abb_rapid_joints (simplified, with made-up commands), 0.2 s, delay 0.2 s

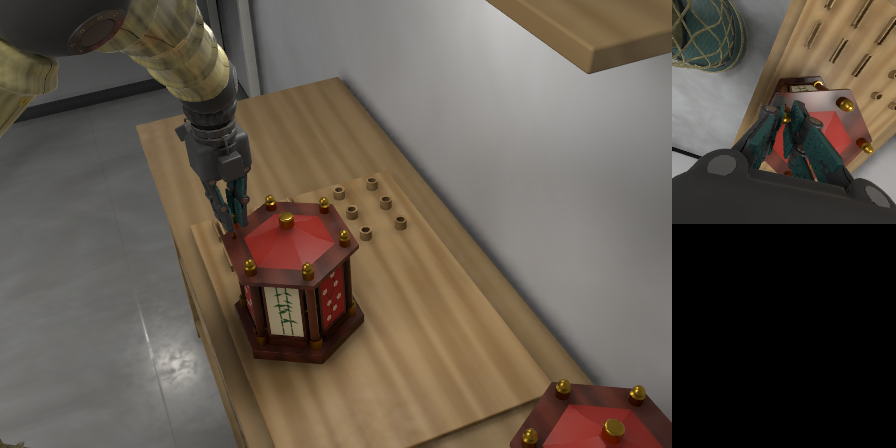R joints 140 25 32 120 -56 -49 -29, 627 -128 245, 0 -1 -100, 100 -6 0, 10. Torso joints 642. Base. Camera 274 -974 974, 41 64 -65, 81 -58 -5
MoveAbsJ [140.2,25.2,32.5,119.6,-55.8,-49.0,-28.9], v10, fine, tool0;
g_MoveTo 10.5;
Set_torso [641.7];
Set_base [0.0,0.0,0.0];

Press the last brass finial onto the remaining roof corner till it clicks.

MoveAbsJ [139.8,24.8,32.2,119.8,-56.2,-48.1,-28.4], v20, fine, tool0;
g_MoveTo 0.1;
